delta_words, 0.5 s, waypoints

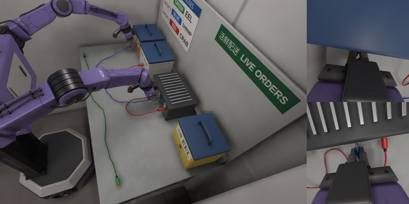R 90 731 581, 40 91 13, 32 0 -95, 14. L -67 734 1061, 33 94 11, 33 0 -94, 14. Base. Camera 797, 9 80 60, 99 -12 0

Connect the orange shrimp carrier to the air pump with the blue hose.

R right 18 away 5 tipaway 0 close 14 L right 20 away 6 tipright 1 close 14 B500500500
